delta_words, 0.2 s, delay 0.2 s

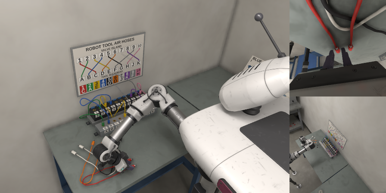R -17 1001 753, 55 77 31, -48 -1 88, 24. Base. Camera 1025, 3 60 80, 100 -6 0

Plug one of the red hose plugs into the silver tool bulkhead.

R down 6 tipaway 0 close 24 B500500500
